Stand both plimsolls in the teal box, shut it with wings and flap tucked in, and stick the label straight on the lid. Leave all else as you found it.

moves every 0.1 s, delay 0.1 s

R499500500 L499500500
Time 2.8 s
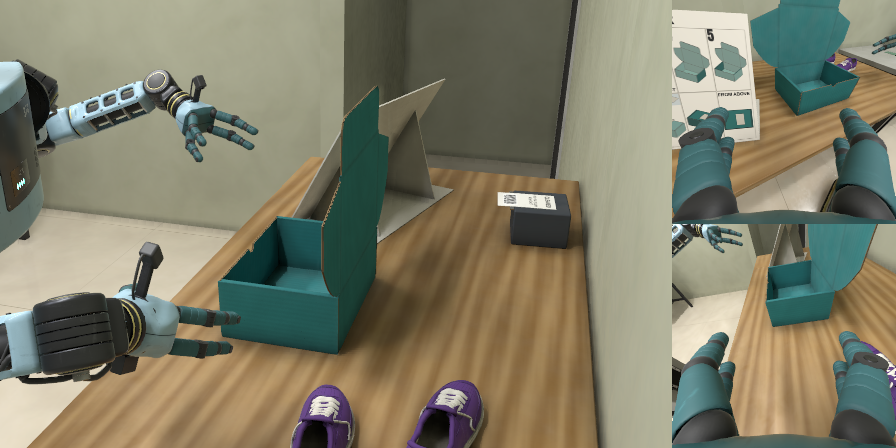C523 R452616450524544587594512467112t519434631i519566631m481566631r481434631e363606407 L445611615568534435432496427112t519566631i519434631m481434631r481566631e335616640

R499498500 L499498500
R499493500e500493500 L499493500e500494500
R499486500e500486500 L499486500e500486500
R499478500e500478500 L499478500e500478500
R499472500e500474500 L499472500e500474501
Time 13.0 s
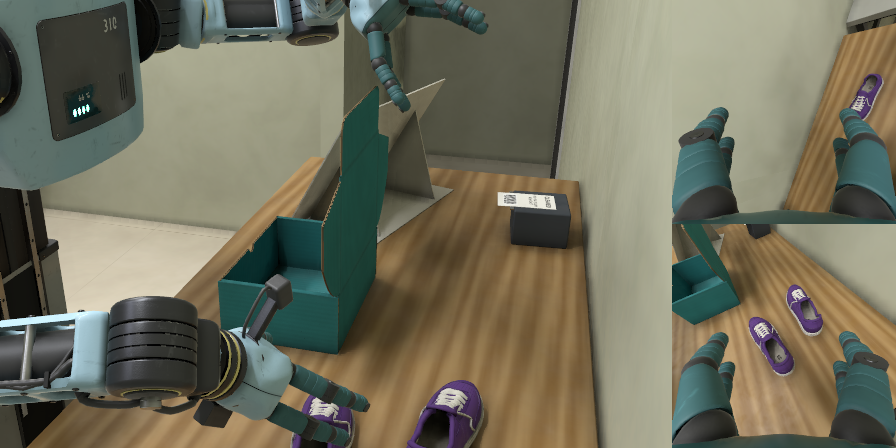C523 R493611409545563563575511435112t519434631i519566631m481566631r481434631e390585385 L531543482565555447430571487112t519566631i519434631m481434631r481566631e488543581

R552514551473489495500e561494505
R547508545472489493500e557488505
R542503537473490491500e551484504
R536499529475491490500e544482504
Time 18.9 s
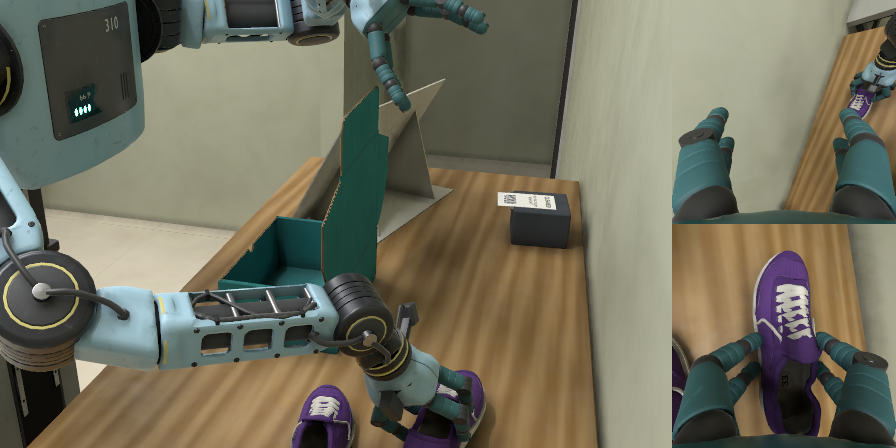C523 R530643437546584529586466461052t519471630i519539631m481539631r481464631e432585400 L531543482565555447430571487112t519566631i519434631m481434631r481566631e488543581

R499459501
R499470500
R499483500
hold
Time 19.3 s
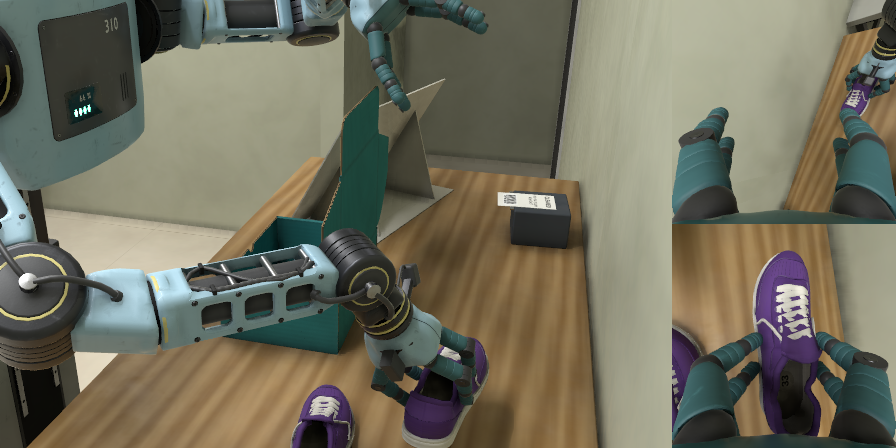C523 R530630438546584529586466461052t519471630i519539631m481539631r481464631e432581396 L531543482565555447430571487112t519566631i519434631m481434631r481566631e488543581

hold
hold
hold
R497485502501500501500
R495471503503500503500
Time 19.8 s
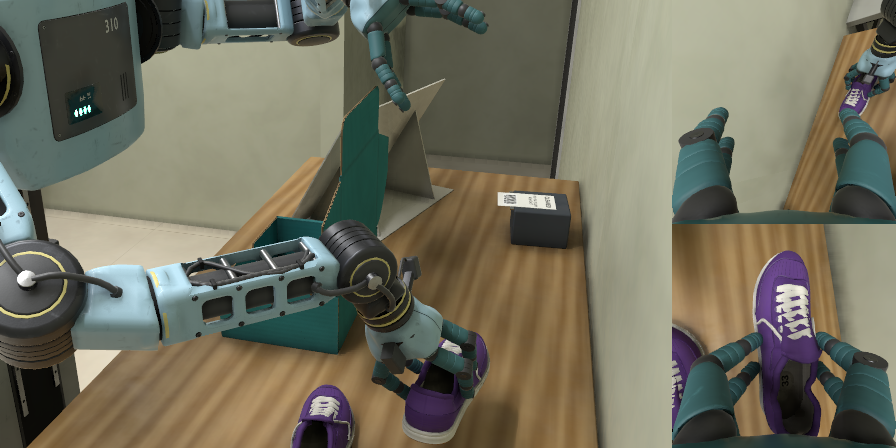C523 R530629437546584529586466461052t519471630i519539631m481539631r481464631e432580396 L531543482565555447430571487112t519566631i519434631m481434631r481566631e488543581

R492459504505499505500
R488455505506498506500
R483451506507498508500
R477447508508497509500
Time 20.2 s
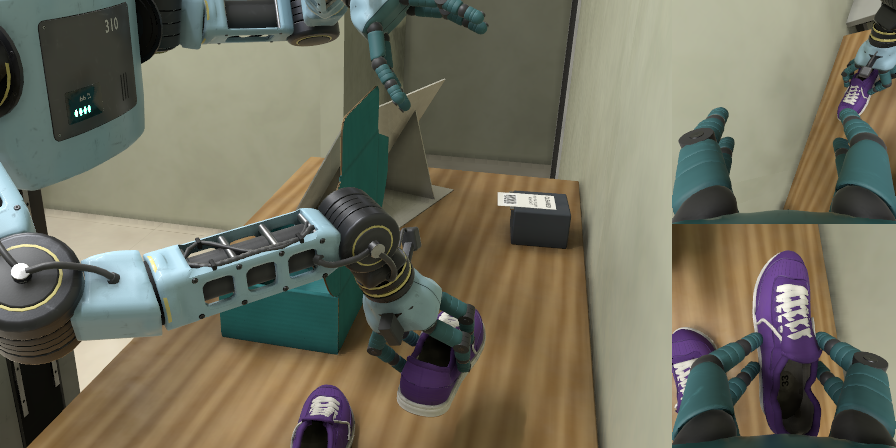C523 R528618439542585533587472460052t519471630i519539631m481539631r481464631e433578394 L531543482565555447430571487112t519566631i519434631m481434631r481566631e488543581

R470444510508497509500
R463444512508497509500
R457446513507497508500e494486486
R454450514507497508500e492487486
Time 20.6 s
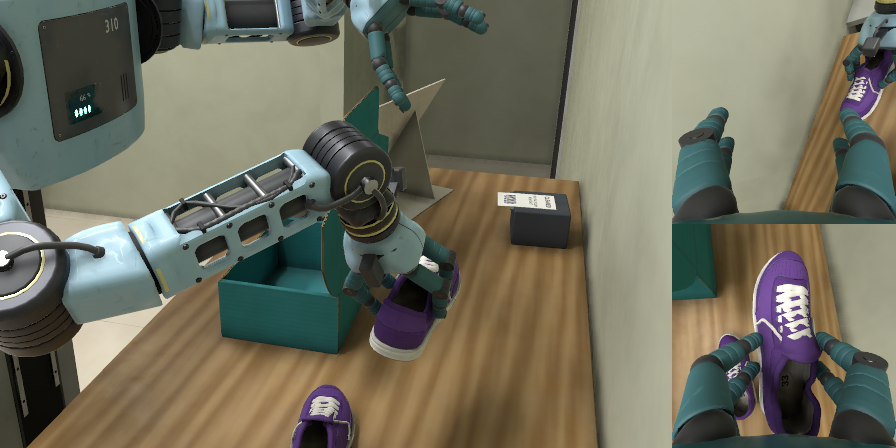C523 R519600442533585541591484461052t519471630i519539631m481539631r481464631e433573390 L531543482565555447430571487112t519566631i519434631m481434631r481566631e488543581

R450455517506497507500
R447460519505497506500
R444466524504497505500
R443473528504497504500
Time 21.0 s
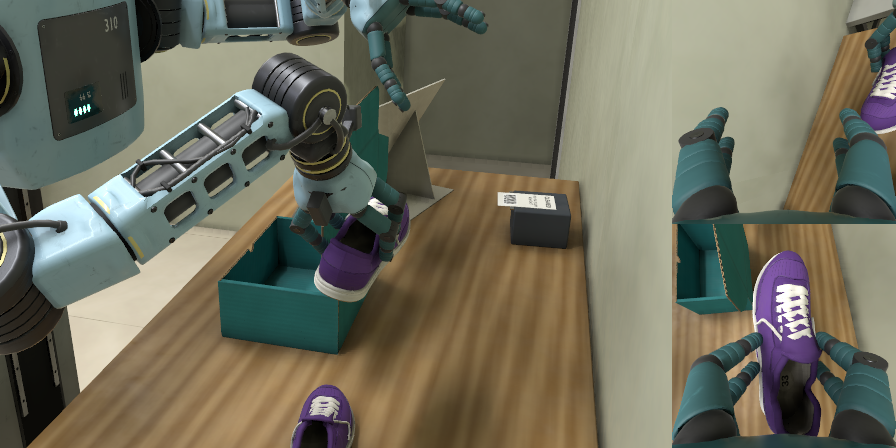C523 R504585447526584548592493462052t519471630i519539631m481539631r481464631e429570385 L531543482565555447430571487112t519566631i519434631m481434631r481566631e488543581

R444482535503497503500
R447490541
R453500549501497501500
R461509554
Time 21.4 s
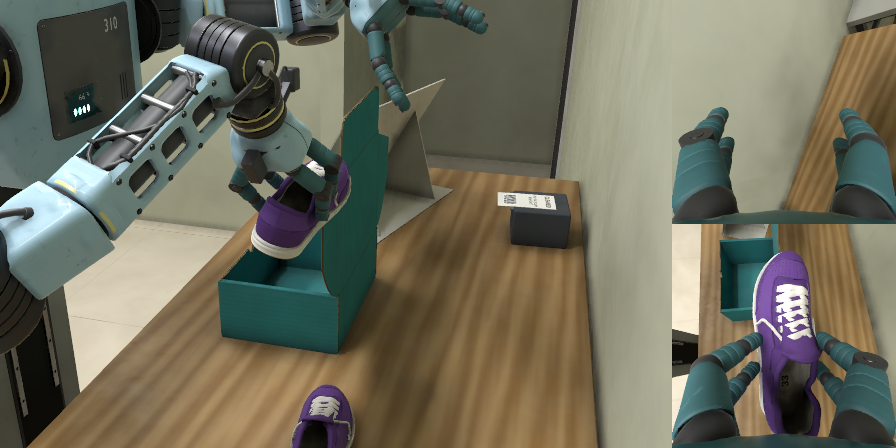C523 R486578458523583551593496464052t519471630i519539631m481539631r481464631e426569383 L531543482565555447430571487112t519566631i519434631m481434631r481566631e488543581

R472518558500497499500
R481524560500498498500
R491528561499498496500
R498531561498498495500
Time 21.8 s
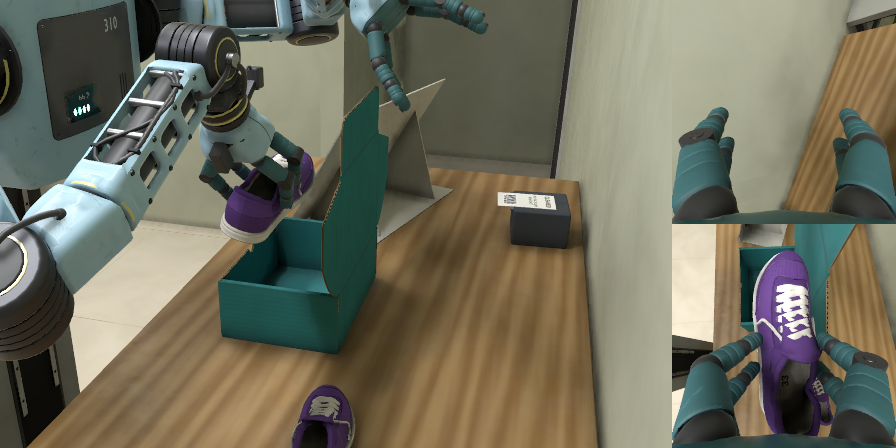C523 R476583476522583551594495467052t519471630i519539631m481539631r481464631e432574390 L531543482565555447430571487112t519566631i519434631m481434631r481566631e488543581

R505533560497498494500
R510534559496498493500
R514536557495498492500
R517536555494498491500
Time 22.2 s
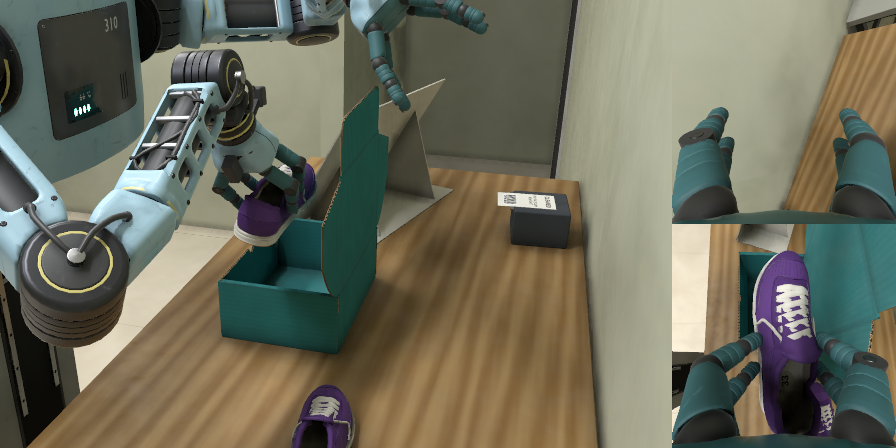C523 R477594496526584548594489469052t519471630i519539631m481539631r481464631e441579404 L531543482565555447430571487112t519566631i519434631m481434631r481566631e488543581

R519535550493498490500e518503545
R519534544493499490500e515501541
R516530536494499491500
R513527528495499492500
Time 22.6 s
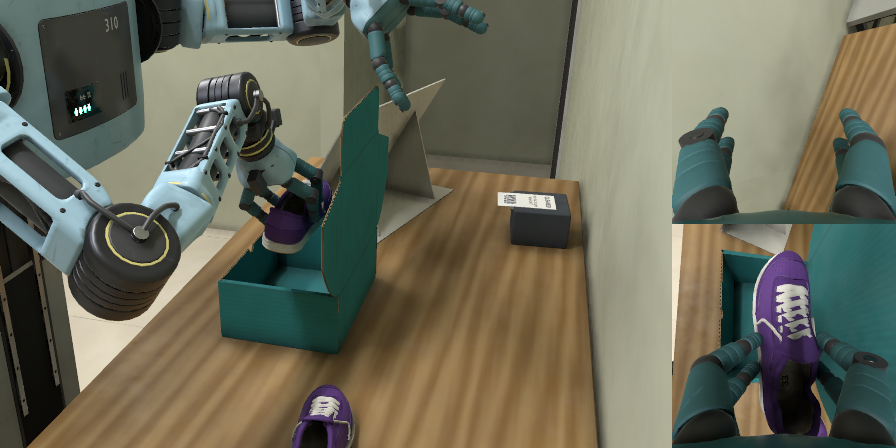C523 R484606513533585542593478472052t519471630i519539631m481539631r481464631e447581420 L531543482565555447430571487112t519566631i519434631m481434631r481566631e488543581

R511525523495499493500
R510523519496499493500
R507516513
hold
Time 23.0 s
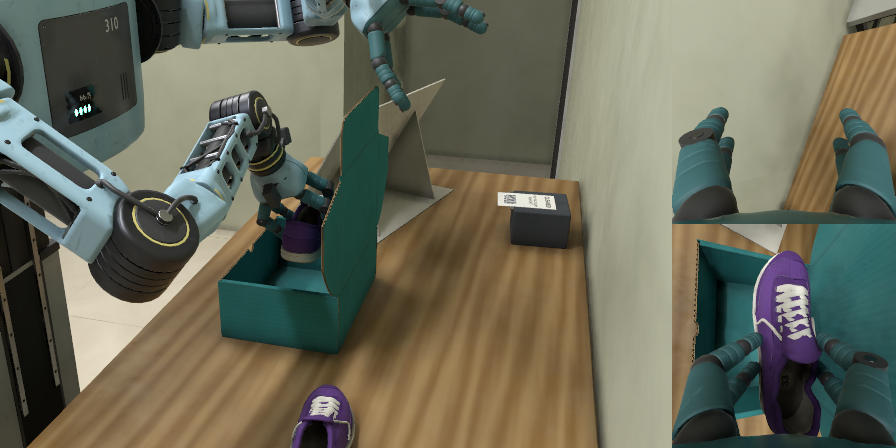C523 R489615522539584537592469475052t519471630i519539631m481539631r481464631e449582429 L531543482565555447430571487112t519566631i519434631m481434631r481566631e488543581

hold
R499499499500500499500
R499499499
Rt500515497
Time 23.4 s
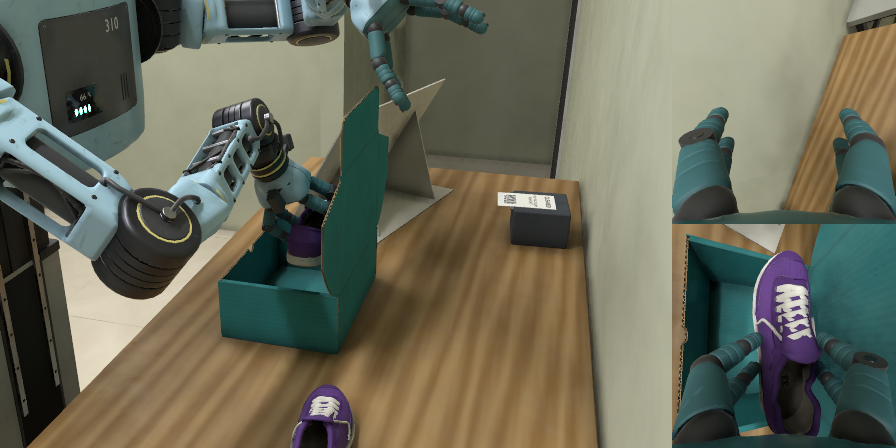C523 R490617524541584536591466475052t519471630i519539631m481539631r481464631e449582431 L531543482565555447430571487112t519566631i519434631m481434631r481566631e488543581

R500506499
R502519498
R504531497
R505537497e493508499
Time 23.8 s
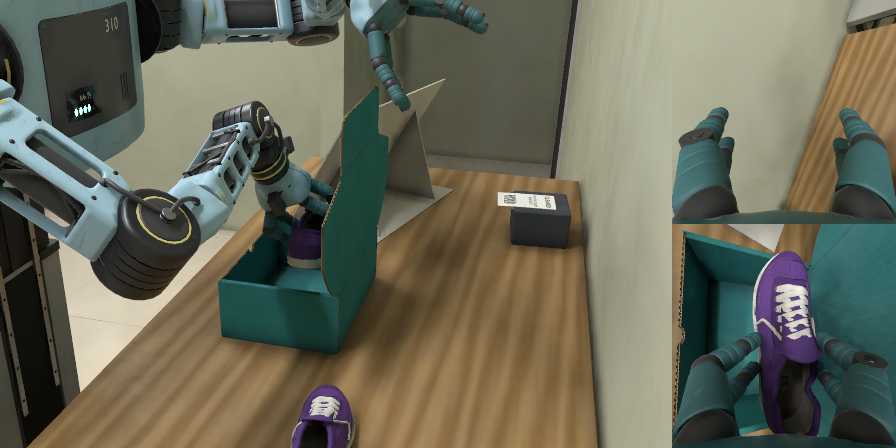C523 R491618524541584536591466475052t519471631i519539631m481539631r481464631e449583431 L531543482565555447430571487112t519566631i519434631m481434631r481566631e488543581

R505538496500500499500e493507500
R505537496e494507501
R505535496
R504532497
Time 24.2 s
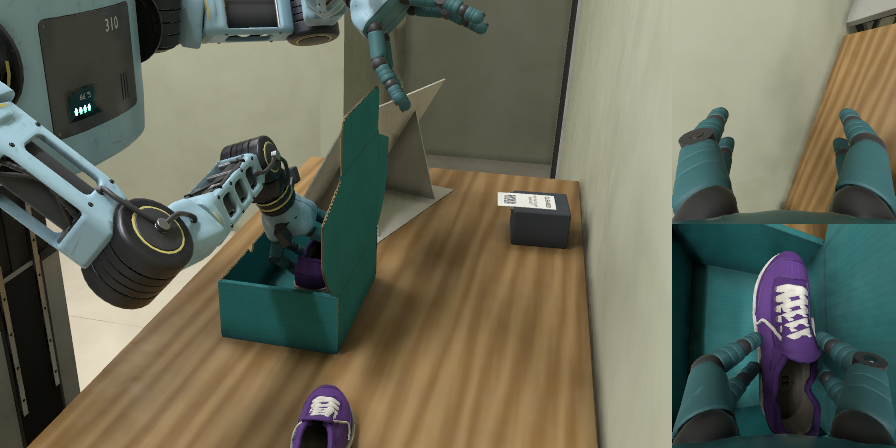C523 R493632523541584536591466475052t519471631i519538631m481539631r481464631e446585431 L531543482565555447430571487112t519566631i519434631m481434631r481566631e488543581

R503527497
R502524498
R502520498
R501518499
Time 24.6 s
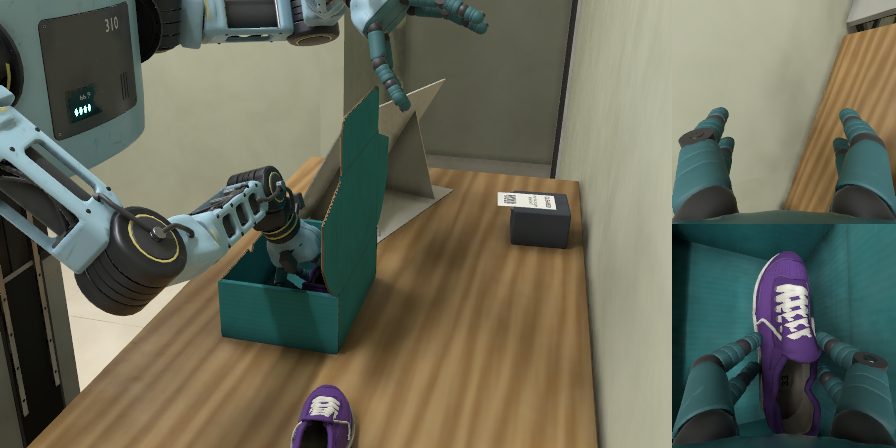C523 R495642522542584536591466475052t519471631i519538631m481539631r481464631e444588432 L531543482565555447430571487112t519566631i519434631m481434631r481566631e488543581

R500514499t500508499i500486499m500486499r500514498
R500509499t500501500i500501500m500501500r500501500
Rt500498500i500502500m500502500r500498500
Rt500496500i500504500m500504500r500496500
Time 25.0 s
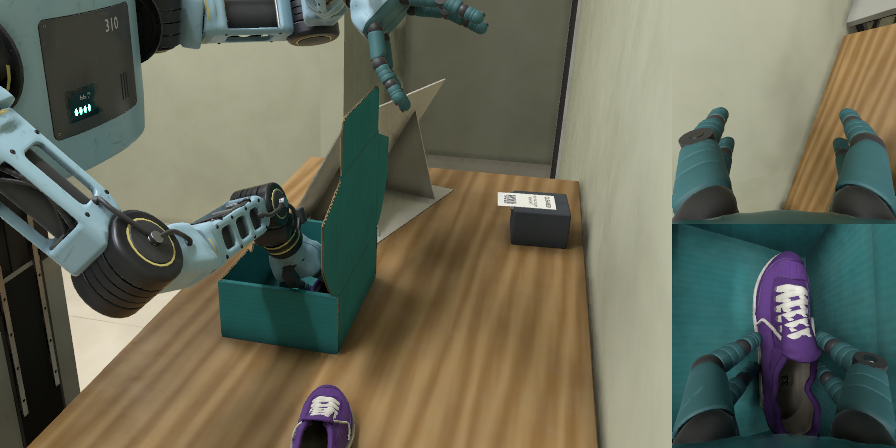C523 R496647522542584536591465475053t519470631i519539631m481539631r481464631e443589433 L531543482565555447430571487112t519566631i519434631m481434631r481566631e488543581

Rt500487500i500507500m500507500r500492500
Rt500486500i500507500m500508500r500491500
Rt500491500i500503500m500510500r500491500
Rt500498500i500497500m500510499r500490500
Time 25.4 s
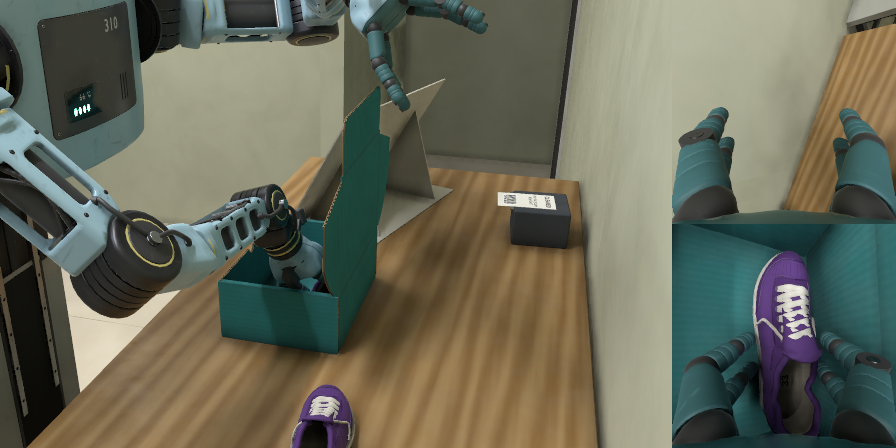C523 R495648522542584536591466475070t519460631i519545631m481542631r481461631e443589433 L531543482565555447430571487112t519566631i519434631m481434631r481566631e488543581

Rm500510499r500490500
Rm500509499r500489500
R499499499m500510499r500489500
R498489499r500488500
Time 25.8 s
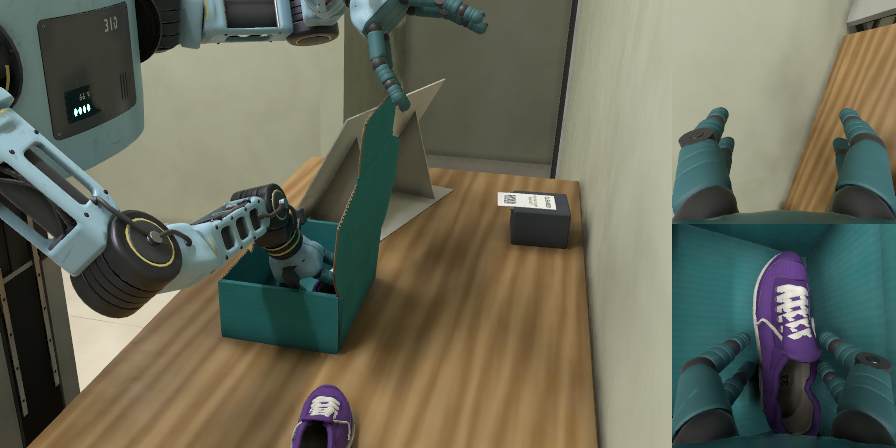C523 R496647522541584536591466475070t519457631i519543631m481545631r481459631e443589433 L531543482565555447430571487112t519566631i519434631m481434631r481566631e488543581

R497476500e507493495
R494463501m500508499r500496500e509490494
R491455501m500504499r500506500e510488494
R486452498m500497500r500508500e509489492
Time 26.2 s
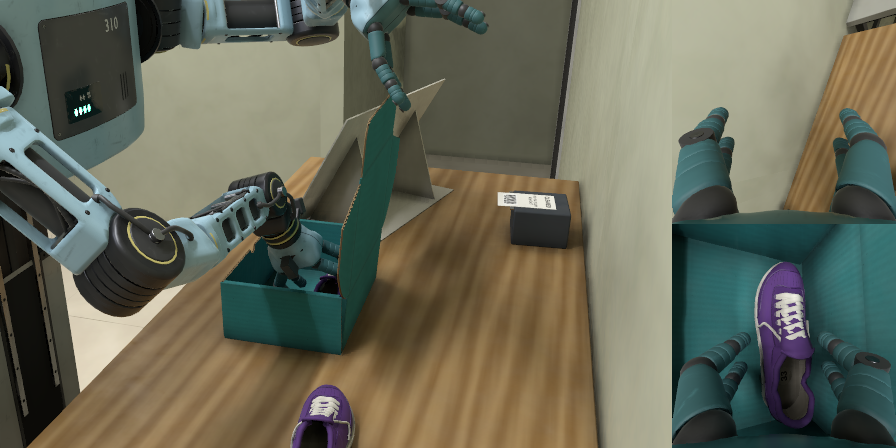C523 R495641522542584536590465475070t519457631i519543631m481553631r481449631e444588432 L531543482565555447430570487112t519566631i519434631m481434631r481566631e488543581

R482453494500500501500t500492500i500508500m500500501r500499500
R477461483500500503500m500497501
R475471471500499505500
R472483458500499507500t500497500m500498500
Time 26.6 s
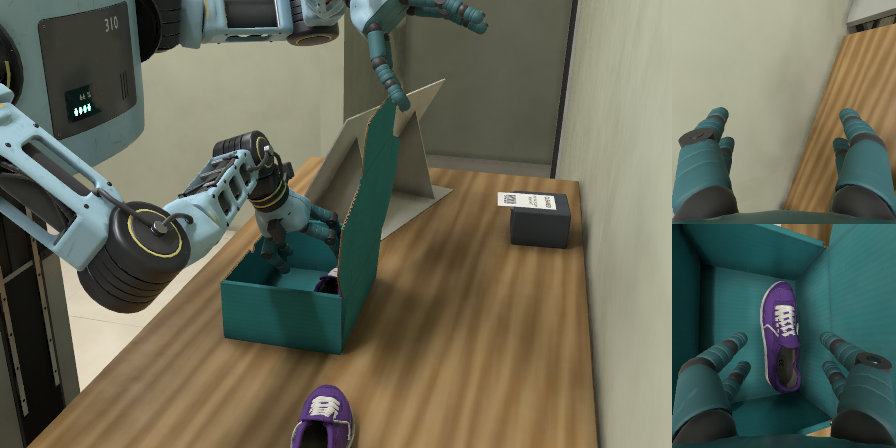C523 R490626521541584536591466475079t519452631i519547631m481553631r481452631e446585428 L531543482565555447430571487112t519566631i519434631m481434631r481566631e488543581

R470491447500498508500e485496449
R471497439500498508500e478493442
R474501434500498508500e472490439
R479503432500498508500e467486439
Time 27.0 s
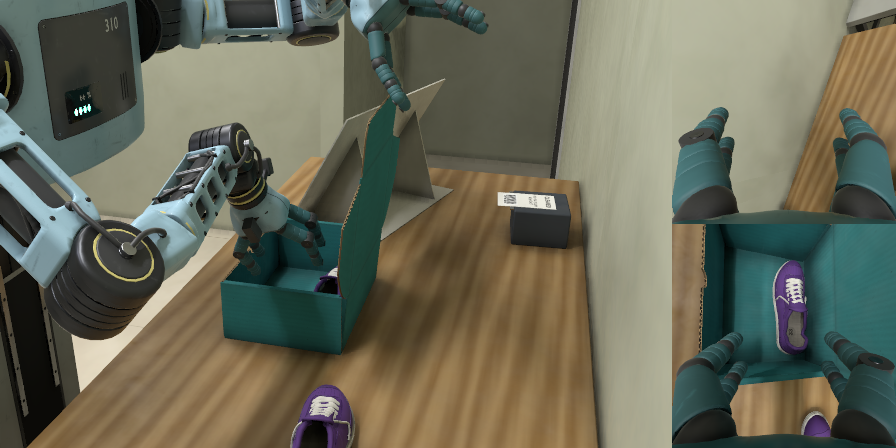C523 R481622505534586537593473476085t519449631i519550631m481551631r481449631e441584412 L531543482565555447430571487112t519566631i519434631m481434631r481566631e488543581

R484505431500498509500e464482442
R490505430500498509500e463477446
R496505430501498508500e462473451
R503505430501498508500
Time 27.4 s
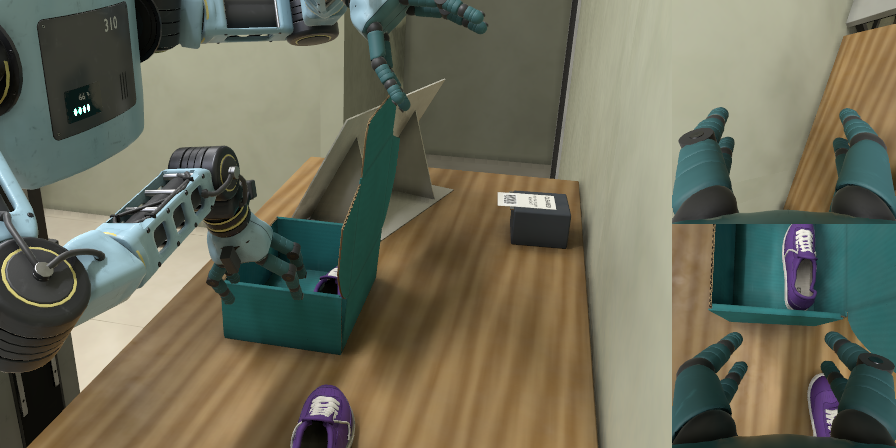C523 R475623483525589538596482479086t519449631i519551631m481551631r481449631e430579392 L531543482565555447430571487112t519566631i519434631m481434631r481566631e488543581

R508504430502498508500
R514502430502498508500
R519500431502497507500
R524498434502497506500
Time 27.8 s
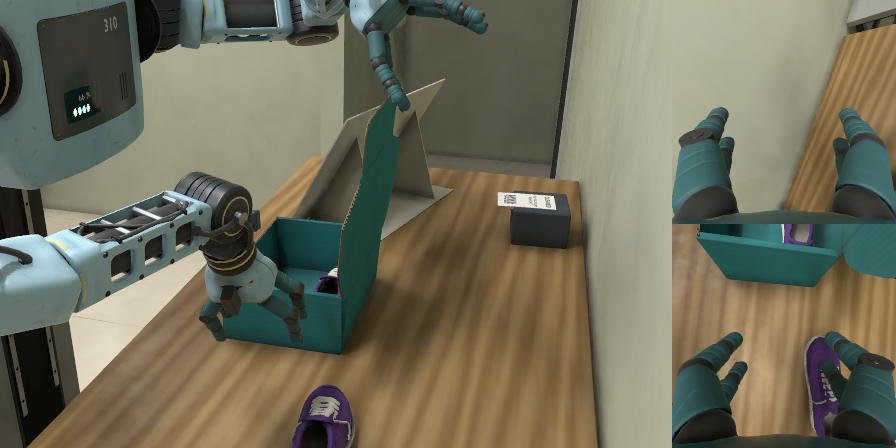C523 R476625460516590541598491481086t519449631i519551631m481551631r481449631e418569379 L531543482565555447430571487112t519566631i519434631m481434631r481566631e488543581

R528498437502497506500
R530498443502498506500
R531500449502498506500
R528504459501498505500
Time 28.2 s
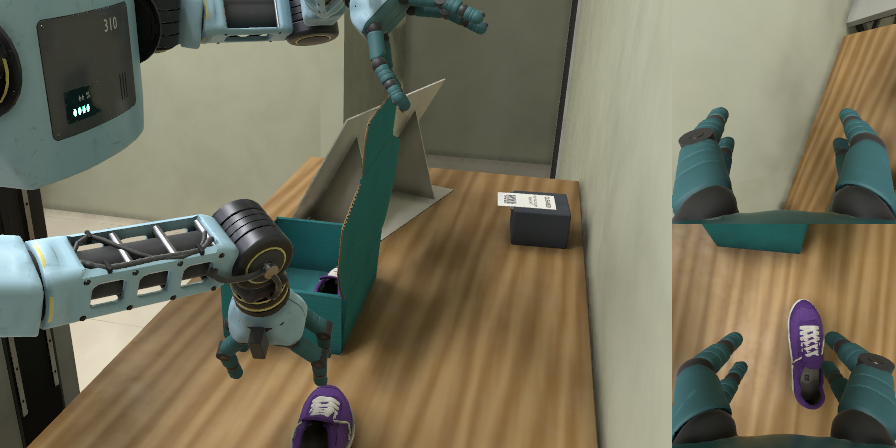C523 R485624438508590544599499484086t519449631i519551631m481551631r481449631e415565376 L531543482565555447430571487112t519566631i519434631m481434631r481566631e488543581

R524507470501498504500
R515506482
hold
hold
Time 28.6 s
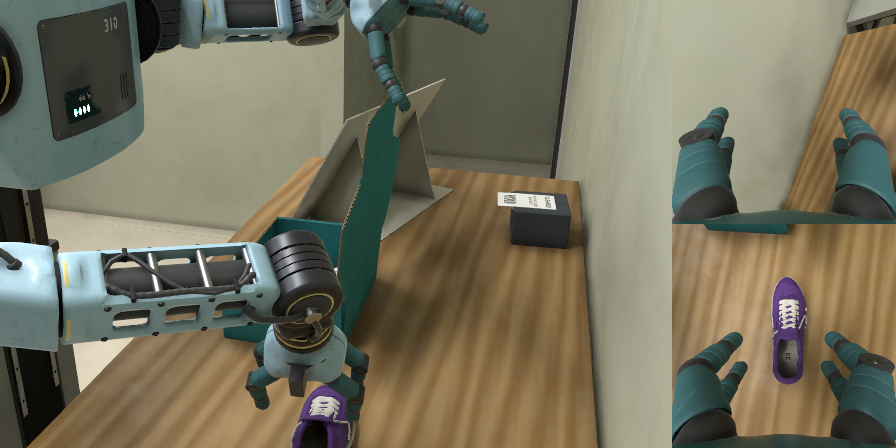C523 R493626426502589546599505486086t519449631i519551631m481551631r481449631e420565378 L531543482565555447430571487112t519566631i519434631m481434631r481566631e488543581

hold
hold
hold
R500513504t500505500i500495500m500495500r500505500
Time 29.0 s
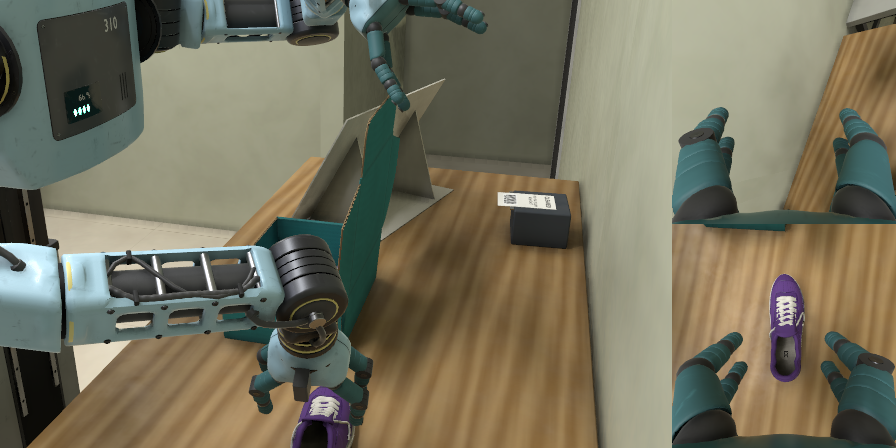C523 R494626426502589546599505486086t519449631i519551631m481551631r481449631e420565378 L531543482565555447430571487112t519566631i519434631m481434631r481566631e488543581

R501525507
R501534509500500501500t500501500i500499500m500499500r500501500
R501535509t500504500i500492500m500493500r500507500
R500533509t500504500i500496500m500496500r500504500e509511510
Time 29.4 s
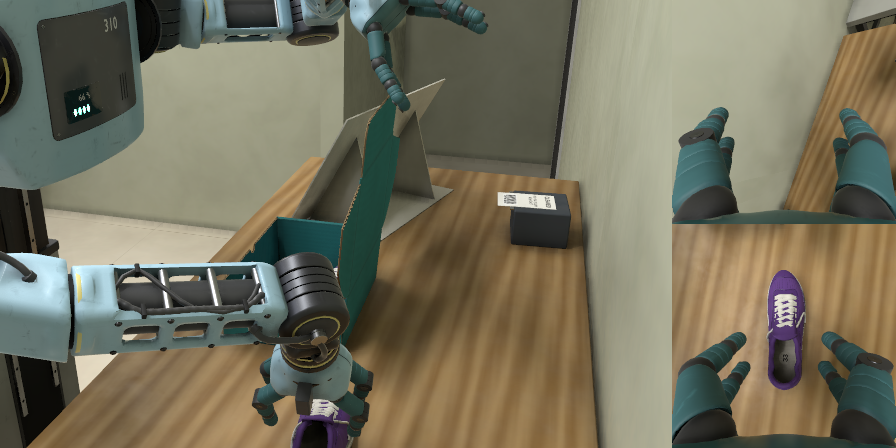C523 R494631427502589546599505486078t519453631i519547631m481548631r481452631e422568380 L531543482565555447430571487112t519566631i519434631m481434631r481566631e488543581

R499530508t500506500i500490500m500490500r500509500
R499526507t500502500i500499500m500498500r500502500
R499522506
R499515504m500502500
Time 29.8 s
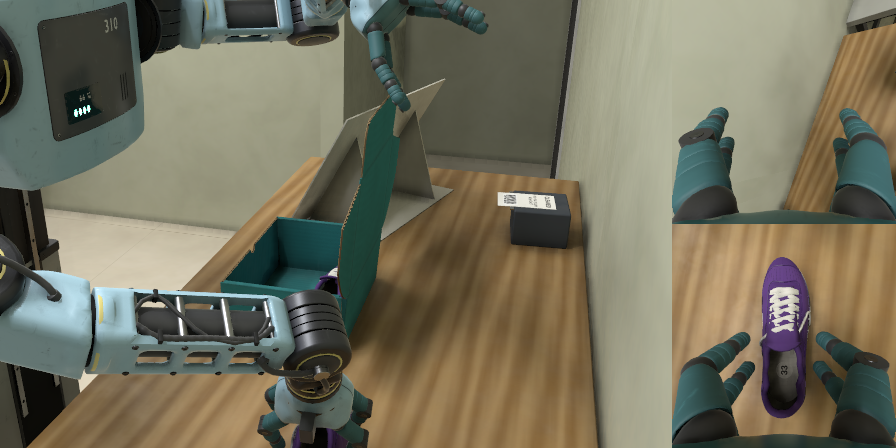C523 R495644430501589546599506486067t519457631i519540631m481541631r481459631e424572383 L531543482565555447430571487112t519566631i519434631m481434631r481566631e488543581

hold
hold
Rt500505500i500495500m500495500r500505500
hold
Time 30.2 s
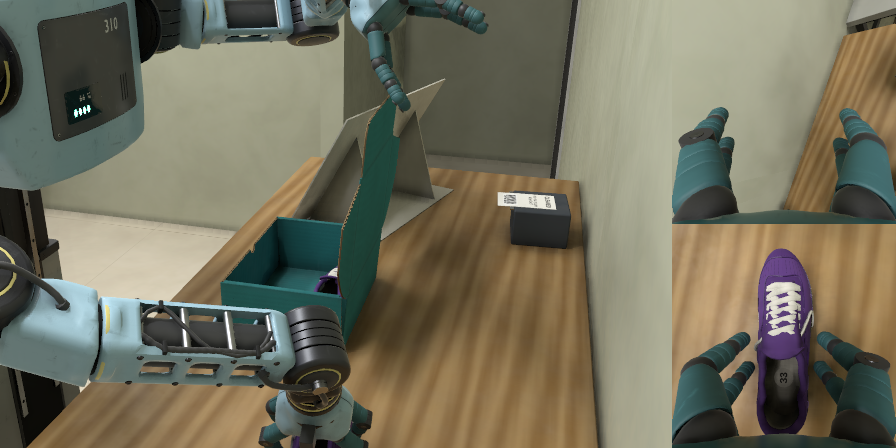C523 R495648431501589546599506486069t519457631i519542631m481542631r481458631e424574385 L531543482565555447430571487112t519566631i519434631m481434631r481566631e488543581

Ri500495500
Rt500505500i500495500m500495500r500505500
Rt500505500i500495500m500495500r500505500
Rt500505500i500495500m500495500r500505500
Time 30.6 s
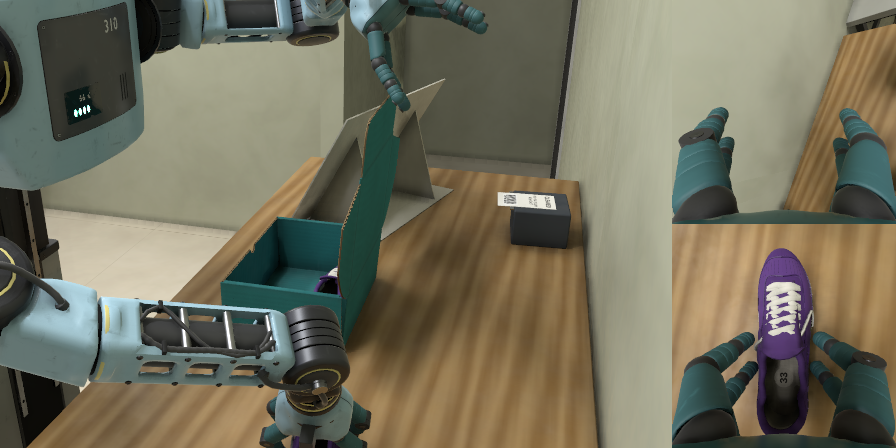C523 R495648431501589546599506486059t519462631i519537631m481538631r481462631e424574385 L531543482565555447430571487112t519566631i519434631m481434631r481566631e488543581

Rt500505500i500495500m500495500r500500499
Rt500503499r500504499
Rt500509498i500485497m500485497r500515497
Rt500516496i500476494m500475494r500526494
Rt500518496i500472492m500472492r500528493
Ri500473493
hold
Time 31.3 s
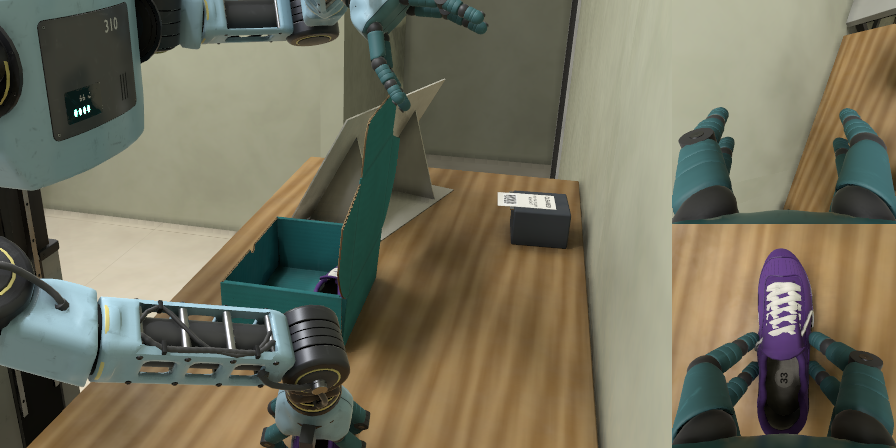C523 R495648431501589546599505486050t519467630i519533631m481533631r481466631e424574385 L531543482565555447430571487112t519566631i519434631m481434631r481566631e488543581

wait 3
R499497500
R499488500
R499477501
R499466501
R499460501
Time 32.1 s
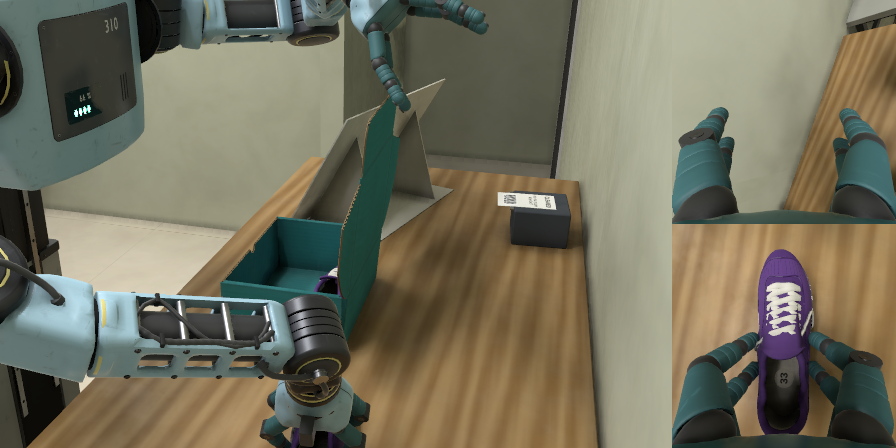C523 R495643431502589545599505486050t519467630i519533631m481533631r481466631e424572384 L531543482565555447430571487112t519566631i519434631m481434631r481566631e488543581

R499457500
R500459501
R499471501
R500483501
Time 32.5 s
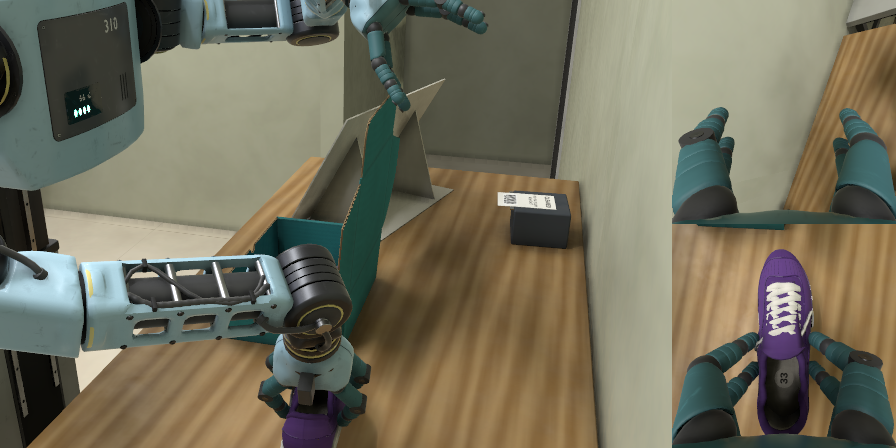C523 R495630431502589545599505486050t519467630i519533631m481533631r481466631e423568380 L531543482565555447430571487112t519566631i519434631m481434631r481566631e488543581

hold
R499498500
hold
hold
R497481499500502500500
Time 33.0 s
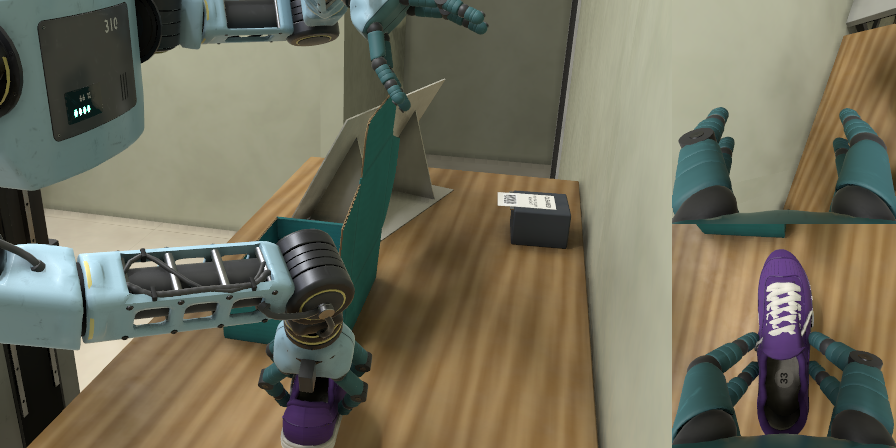C523 R495628431501589546599506486050t519467630i519533631m481533631r481466631e423567380 L531543482565555447430571487112t519566631i519434631m481434631r481566631e488543581

R494465497500504500500
R482459494500506500500
R471467492500507500500e472480482
R473480493500506500500
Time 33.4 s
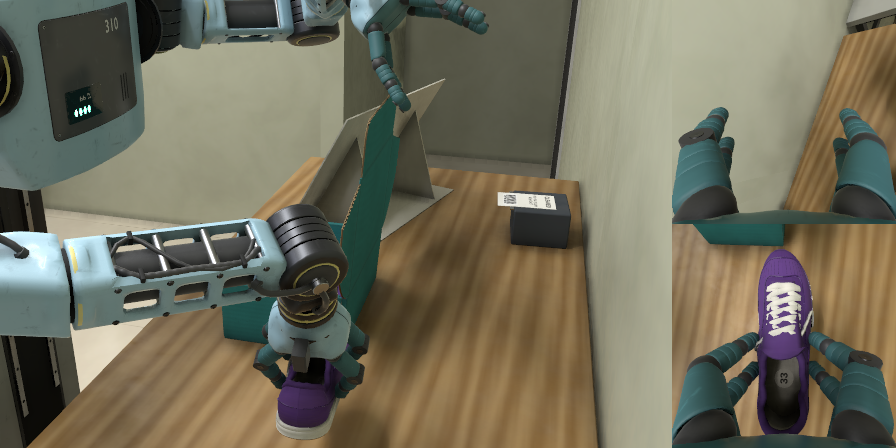C523 R493619430503589545598505483050t519467630i519533631m481533631r481466631e420564377 L531543482565555447430571487112t519566631i519434631m481434631r481566631e488543581

R483490496
hold
hold
hold
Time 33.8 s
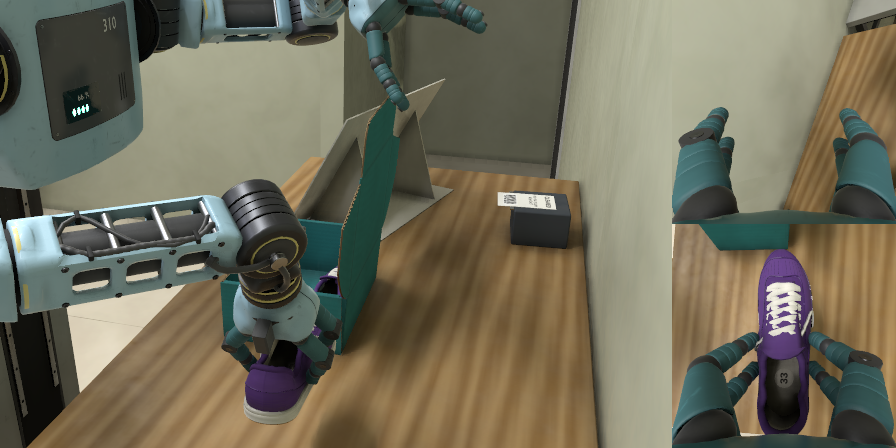C523 R486615428506589545597505477050t519467630i519533631m481533631r481466631e413559374 L531543482565555447430571487112t519566631i519434631m481434631r481566631e488543581

hold
B498502501
B493508503
B486517506
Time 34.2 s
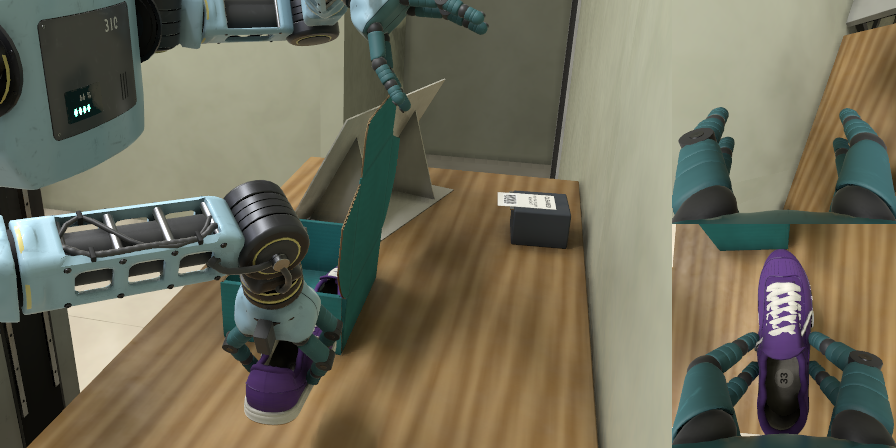C523 R487615428505589545597505477050t519467630i519533631m481533631r481466631e413559374 L531543482565555447430571487112t519566631i519434631m481434631r481566631e488543581

B478525510
B471533513
B465540516
B461545518
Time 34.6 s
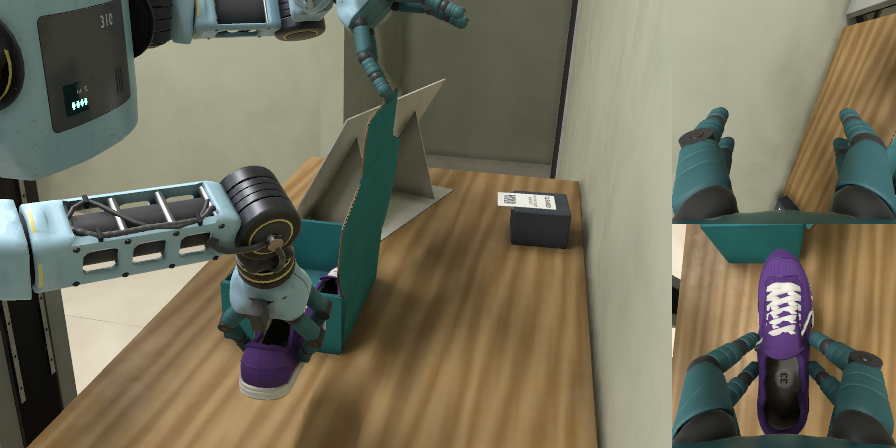C523 R483615442504589545598505480050t519467630i519533631m481533631r481466631e410559386 L526543497566555449431571486112t519566631i519434631m481434631r481566631e480543596

B458548520
B456550520
B455551520
B456549520
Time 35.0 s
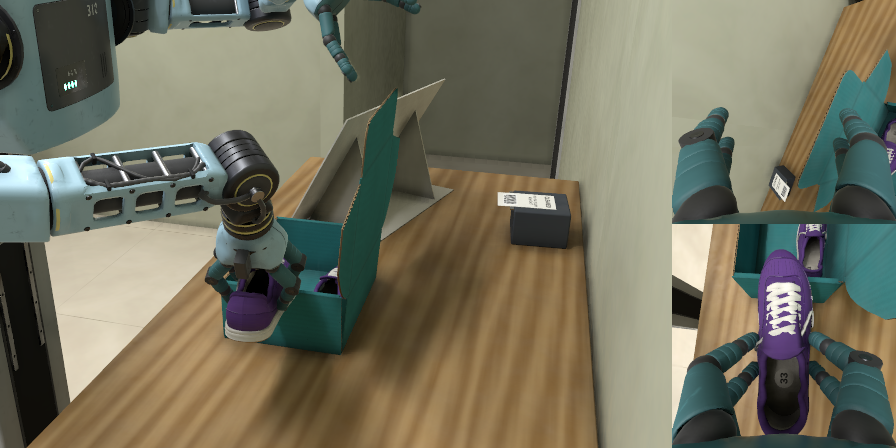C523 R474615472502589545599505486050t519467630i519533631m481533631r481466631e405559411 L514543529569555453432571482112t519566631i519434631m481434631r481566631e463543624

B459546519
B464542517
B469537514
B475529511
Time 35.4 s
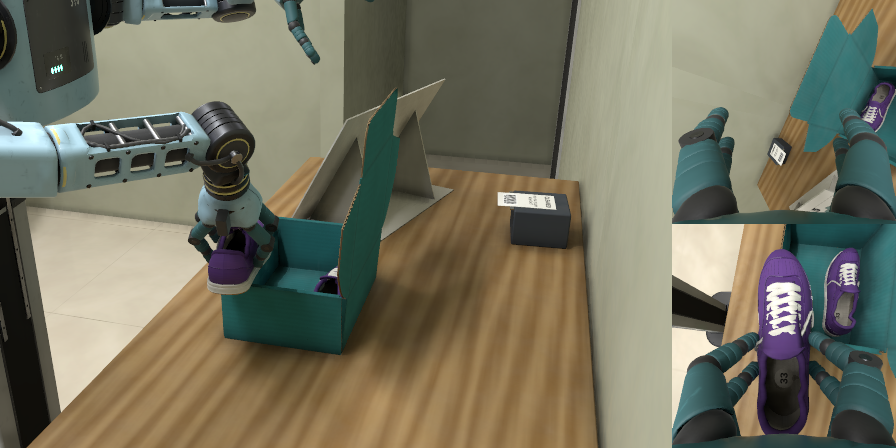C523 R463614500499589545599505491050t519467630i519533631m481533631r481466631e398560436 L500543560572555457433571478112t519566631i519434631m481434631r481566631e444543651

B481521508
B489512505
hold
hold
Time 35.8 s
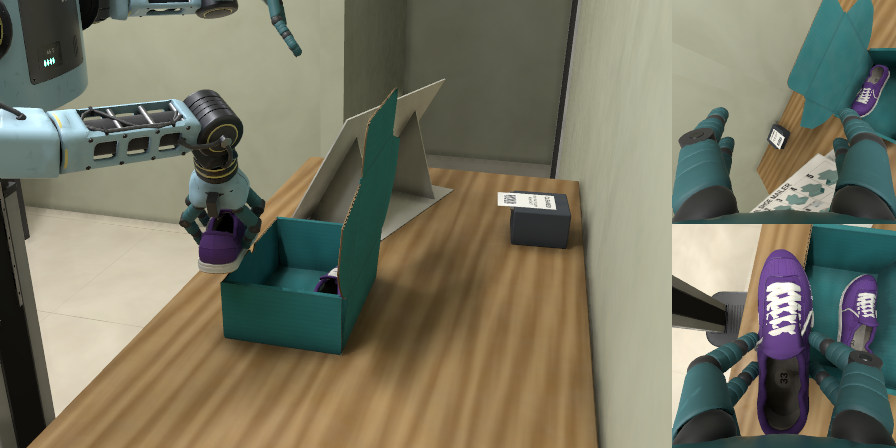C523 R458614514498589545600505494050t519467630i519533631m481533631r481466631e395560447 L493543574573555458433571476112t519566631i519434631m481434631r481566631e435543664

hold
hold
hold
hold
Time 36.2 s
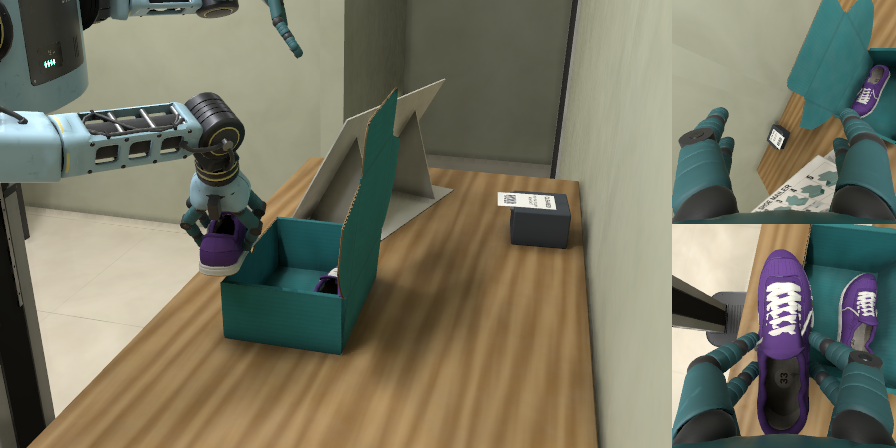C523 R458615513498589545600505494050t519467630i519533631m481533631r481466631e395560447 L494543573573555459433570476112t519566631i519434631m481434631r481566631e435543664

hold
hold
hold
R499499500
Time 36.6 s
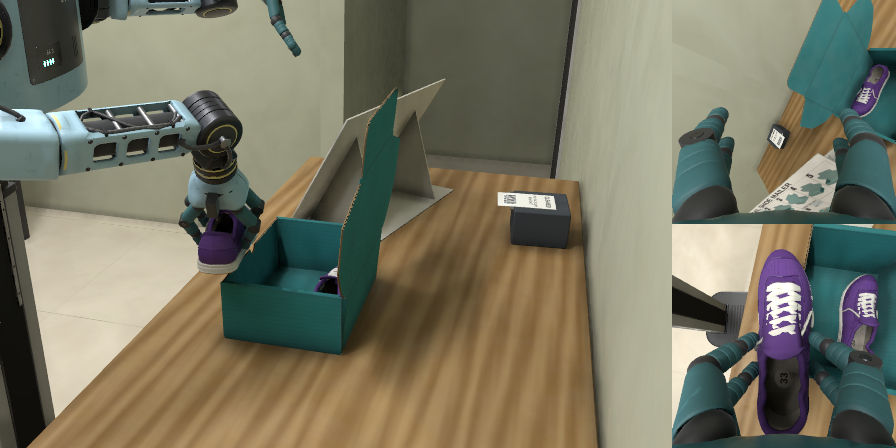C523 R458615513498589545600505494050t519467630i519533631m481533631r481466631e394560447 L493543574573555459433571476112t519566631i519434631m481434631r481566631e435543664

hold
hold
hold
R514497511500504500500
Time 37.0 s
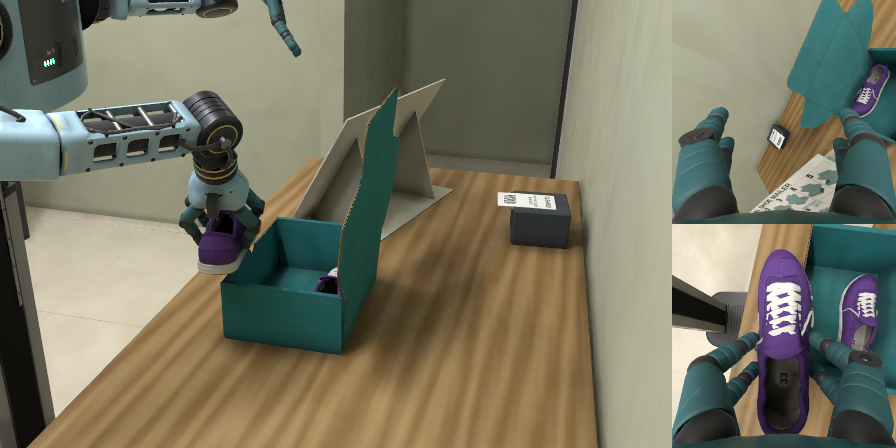C523 R458615513498589545600505494050t519467630i519533631m481533631r481466631e394559447 L493543573573555459433571476112t519566631i519434631m481434631r481566631e435543664

R529495522501507500500
R545492531501510500500
R551491533500512499500
R547500528500512499500
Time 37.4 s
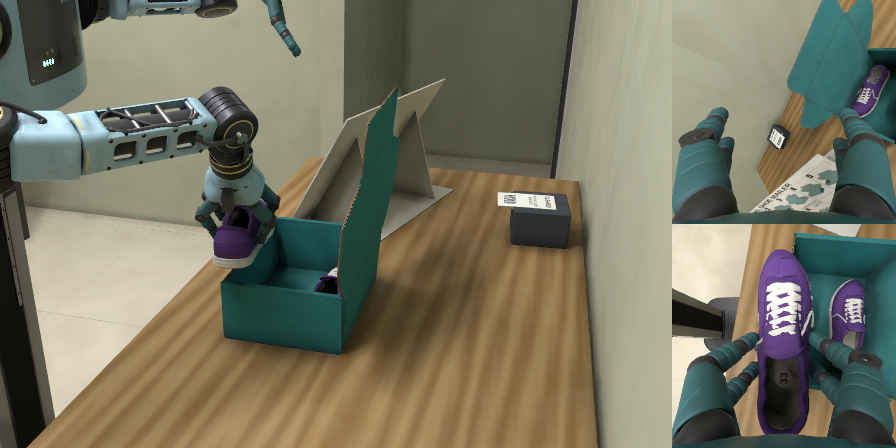C523 R466614518500589546599506488050t519467630i519533631m481533631r481466631e401562452 L493543573573555459433571476112t519566631i519434631m481434631r481566631e435543664

R537510520500510499500
R522512511500507499500
R510507505
hold
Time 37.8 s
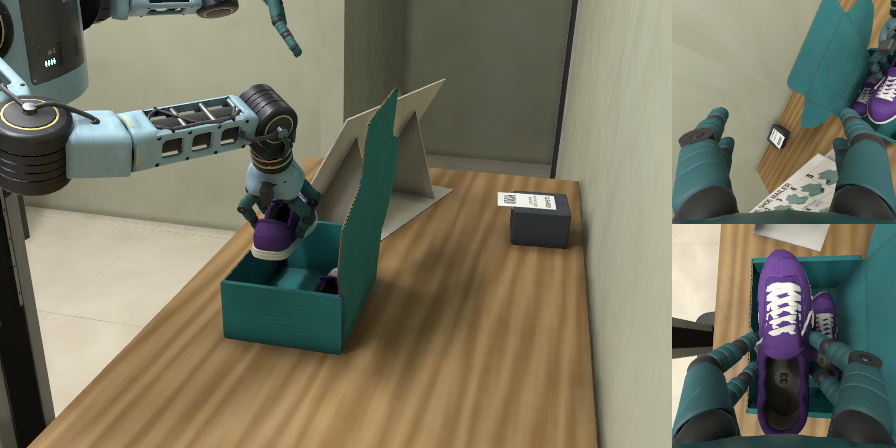C523 R480615526505589545597506477050t519467630i519533631m481533631r481466631e411564461 L493543574573555459433571476112t519566631i519434631m481434631r481566631e435543664

hold
hold
R498514501
R498530501
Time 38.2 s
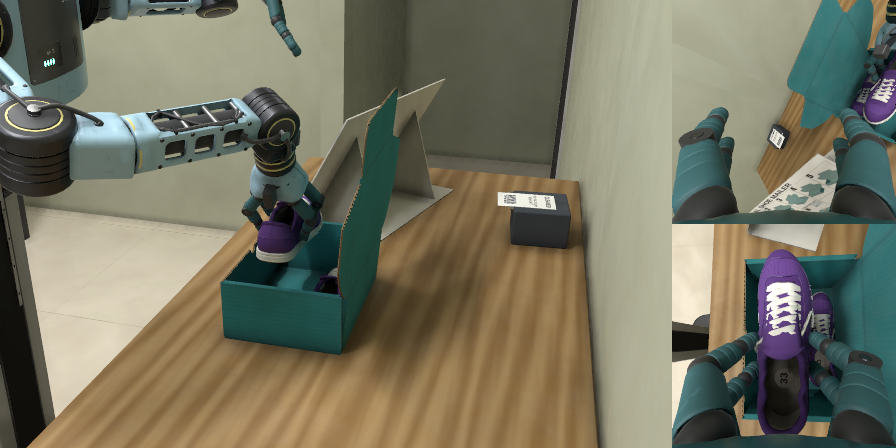C523 R481616526507589545597505475050t519467630i519533631m481533631r481466631e411565461 L493543574573555459433571476112t519566631i519434631m481434631r481566631e435543664

R497542502
R497545501
R497542501e500513509
R496539501
